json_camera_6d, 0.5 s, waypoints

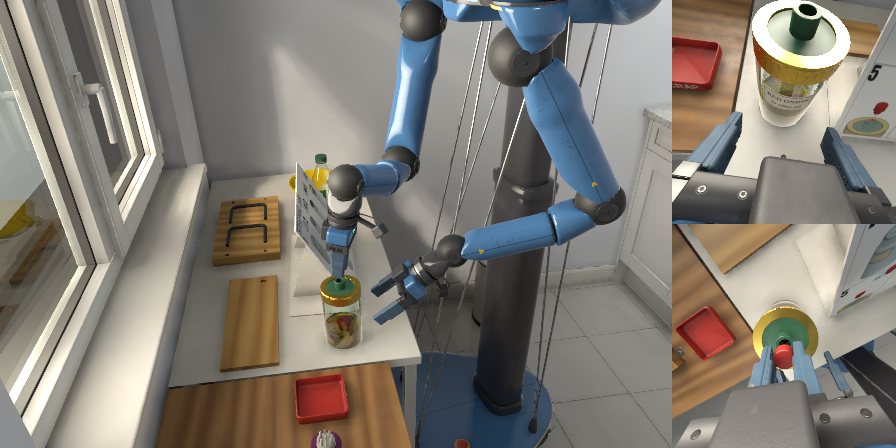R 8 101 1234, -6 84 53, 26 -50 83, 22. L 104 193 1289, -73 59 35, 0 -50 86, 94. Base. Camera 925, -6 -86 -50
{"right": {"position": [0.008, 0.101, 1.234], "rotation": [-0.965, -0.183, 0.187, 0.256, -0.503, 0.826], "gripper": 0.022}, "left": {"position": [0.104, 0.193, 1.289], "rotation": [-0.687, -0.629, -0.365, 0.002, -0.503, 0.864], "gripper": 0.094}, "base": [0.000, 0.000, 0.000]}

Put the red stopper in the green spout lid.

{"right": {"position": [0.008, 0.113, 1.242], "rotation": [-0.965, -0.184, 0.188, 0.257, -0.502, 0.825], "gripper": 0.000}, "left": {"position": [0.104, 0.193, 1.289], "rotation": [-0.686, -0.629, -0.364, 0.003, -0.503, 0.864], "gripper": 0.094}, "base": [0.000, 0.000, 0.000]}
